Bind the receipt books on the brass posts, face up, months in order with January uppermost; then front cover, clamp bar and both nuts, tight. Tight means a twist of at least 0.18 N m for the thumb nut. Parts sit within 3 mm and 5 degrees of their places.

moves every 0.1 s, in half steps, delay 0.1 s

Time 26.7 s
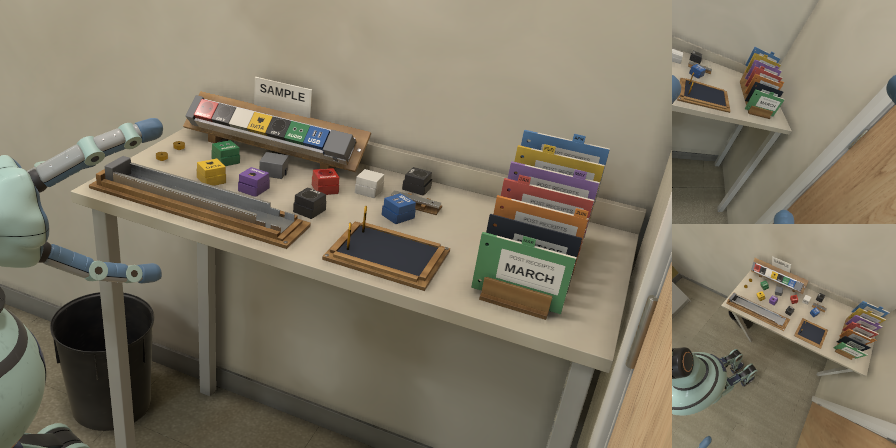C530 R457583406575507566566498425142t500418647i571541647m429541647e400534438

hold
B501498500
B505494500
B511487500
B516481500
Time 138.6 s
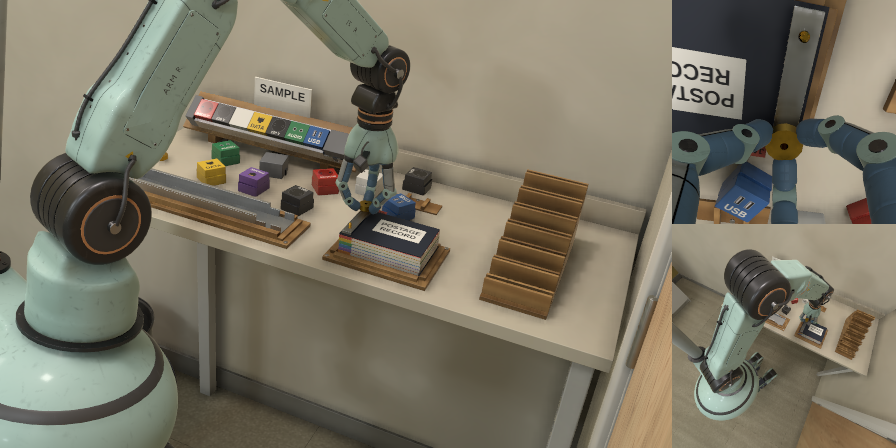C530 R525656545500600500437500578019t500483646i516509646m485509646e470544499

R499500498500622500500
R499500498500620500500
R498500501500618500500
R498500501502618499500
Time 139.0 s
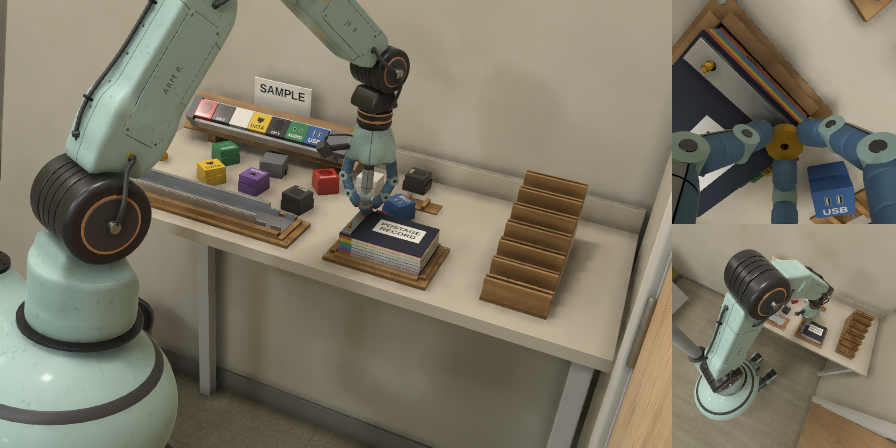C530 R525656545500600499523501597020t500483646i516509646m485509646e470544499

R498500501502620499500
R498500501501620502500
R498500501501620502500
R498500501502620499500
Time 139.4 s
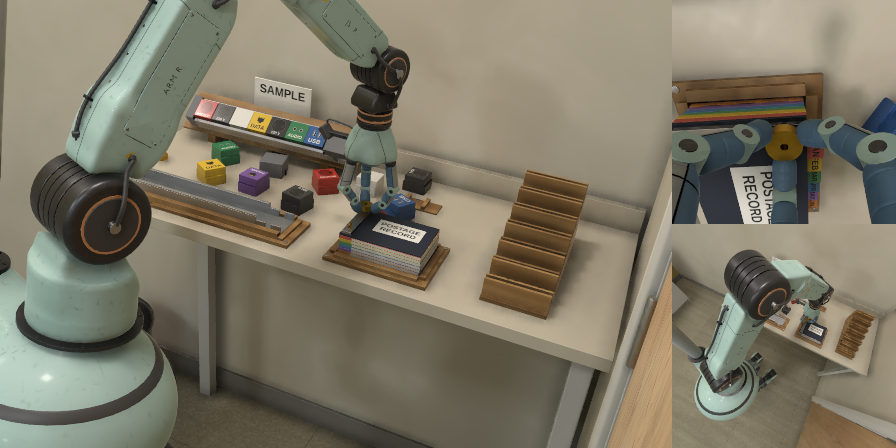C530 R524656545499600500590501543019t500483646i515510646m485509646e470544499

R498500501502620499500i487491493m513490493
R499500503500620500500
R499500503500618500500
R499500503500620500500
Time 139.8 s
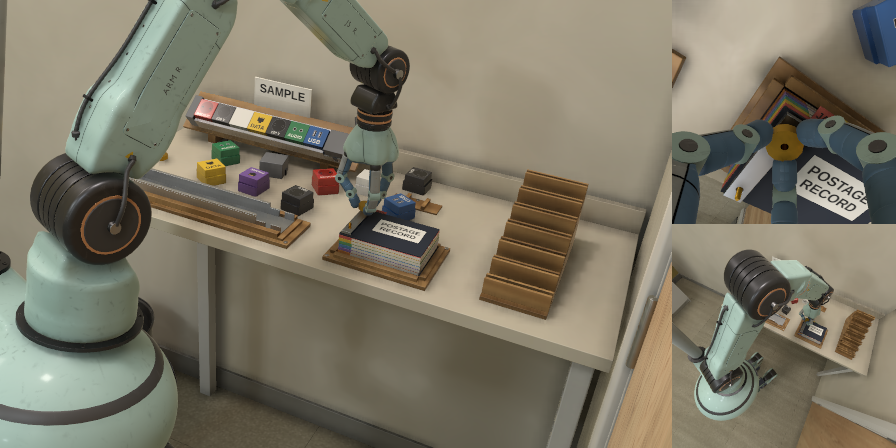C530 R524656545500600500590500456020t500483646i516509646m485509646e470544499

R501500502500620500500
R501500502502620499500
R501500502502620499500
R501500502500618500500
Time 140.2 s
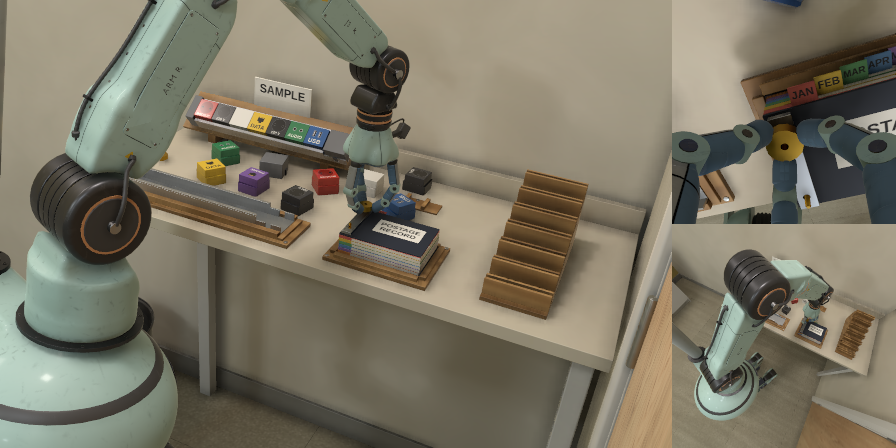C530 R524656545500600500521500402020t500483646i516509646m485509646e470544499

R501500502500620500500
R501500502500612500500
R501500502500570500500
Rm512489492
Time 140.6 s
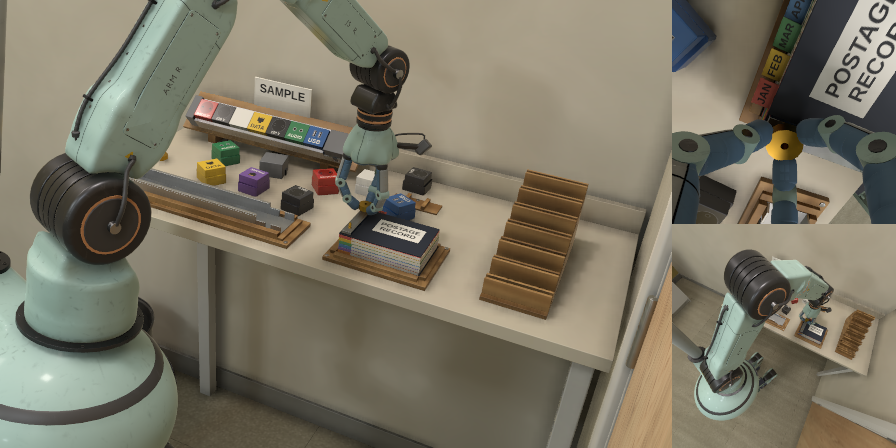C530 R524656545500600500443500418019t500483646i516509646m485509646e470544500

hold
R500500500500500500500
Rt500509496i490493495m509492495
Rt500503499i496498499m503497499
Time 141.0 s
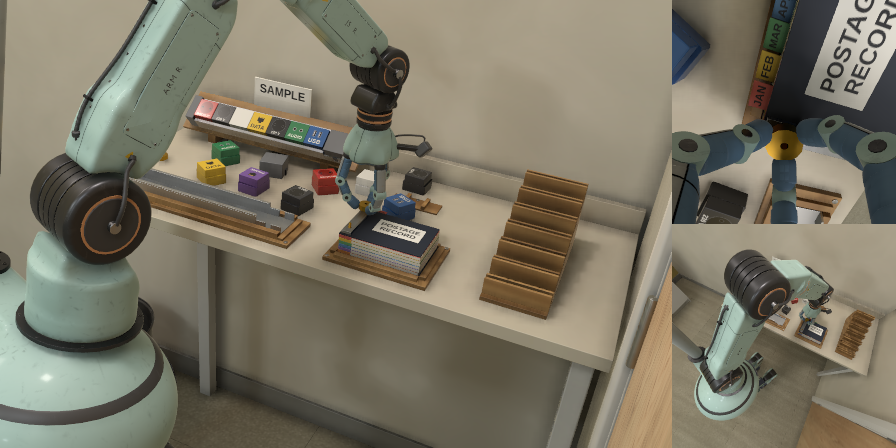C530 R524656545500600500439500421020t500483646i516509646m485509646e470544500

Rt500499500i501501500m499501500
Rt500498500i502501500m498501500
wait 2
R500500500500492500500t500496500i503502500m497502500
R500498500500450500500
R500498500500406500500i502501500
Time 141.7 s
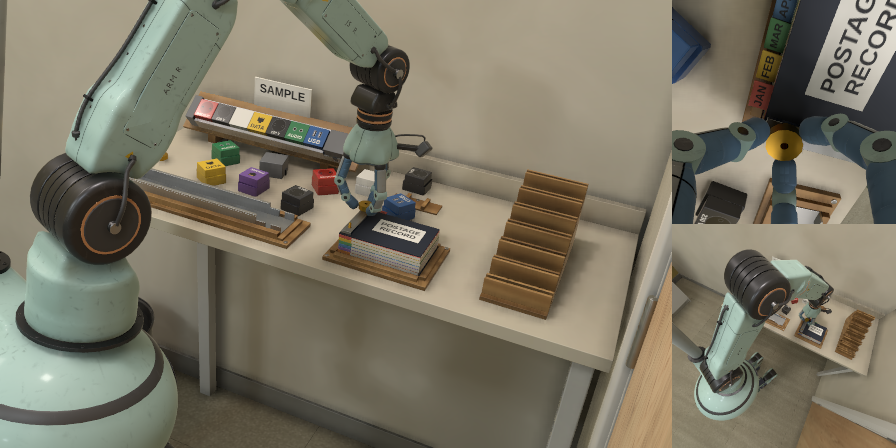C530 R524656545500600500441500419026t500479647i519511647m482511646e470544500

R500498500500384500500m498501500
R500500500500380500500t500499500
R500500500500378500500
R500500500500382500500i501500500
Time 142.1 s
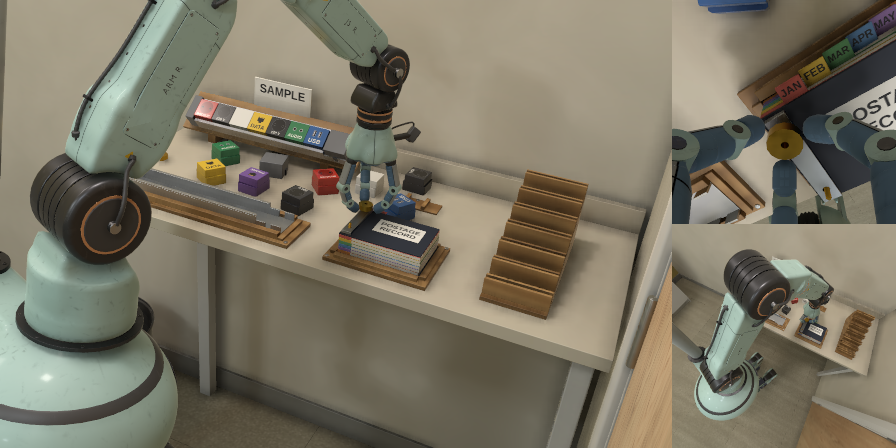C530 R524656545500600500516500401032t500476647i521512647m480512646e470544499

R499500498500382500500
R499500498500378500500
R500500500500378500500
R500500500500380500500
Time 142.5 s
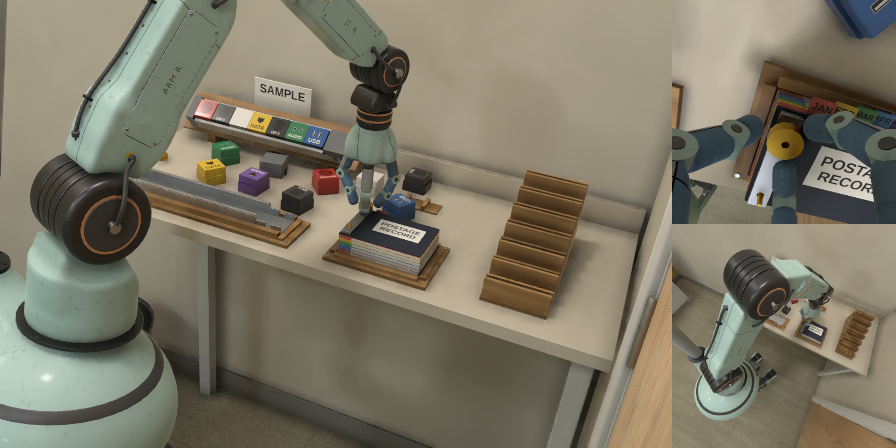C530 R524656545500600500587500451033t500476647i521512647m479512646e470544499

R500500500500382500500
R499500498500382500500
R500500500499380498500
R502500499499382498500
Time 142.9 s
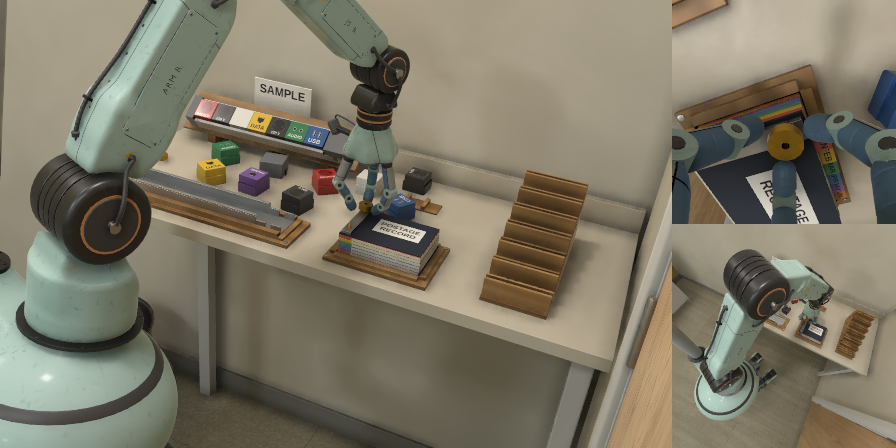C530 R524656545500600500593500538033t500476647i521512647m479512646e470544499

R502500499498380501500
R502500499498380501500
R500500500500378500500
R500500500500378500500
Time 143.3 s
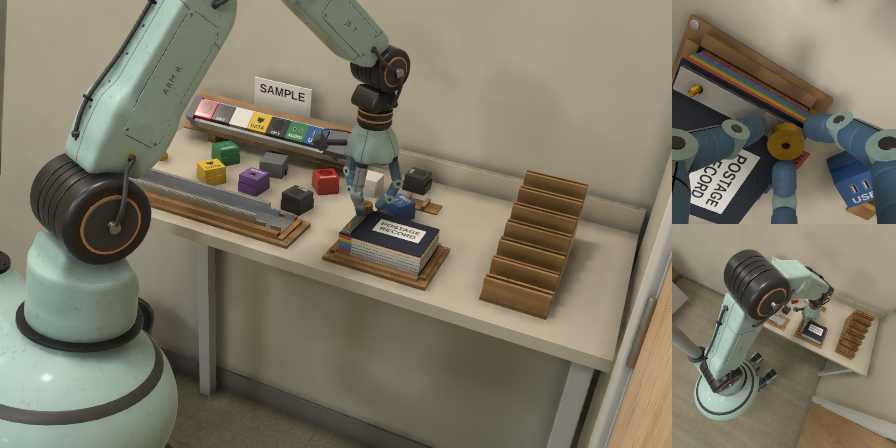C530 R525656545500600500529500596033t500476647i521512647m479512646e470544499

R500500500499380498500
R501500502499382498500
R501500502498380501500
R500500500498380501500
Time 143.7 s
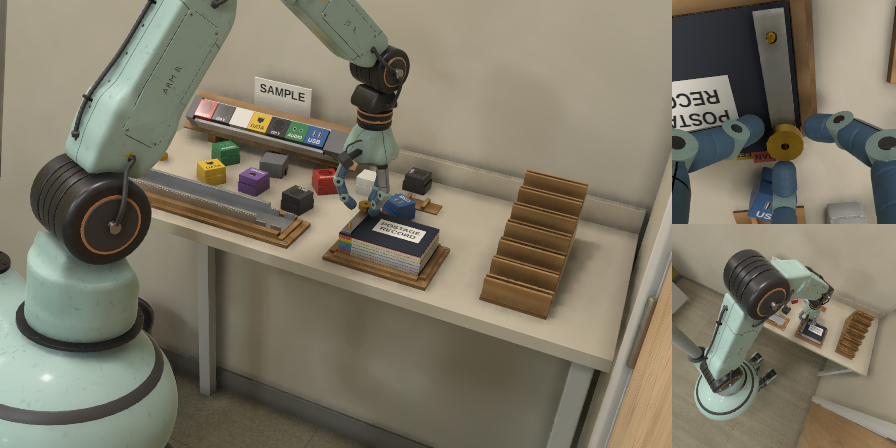C530 R525656545500600500443500582033t500476647i521512647m479512646e470544499

R500500500500380500500
R500500500500378500500t500501500i499500500m500499500
R500502500500380500500t500504499i494497498m505497498
R501502502500386500500t500505500i496498500m504498500
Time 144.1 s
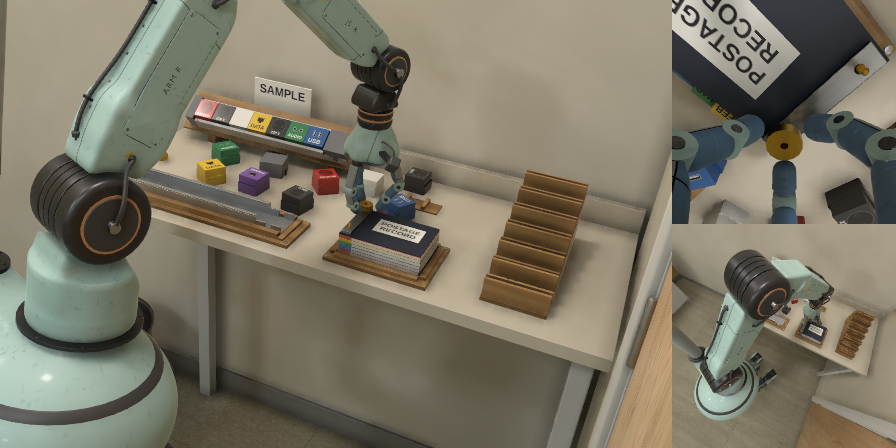C530 R525656545500600500400500507033t500476647i521512647m479512646e470544499

R500500500500430500500t500505500i496498500
R500500500500476500500t500504501i497499501m502499501
Rt500502500i496498500m503498500
Rt500499500i500499500m504497500
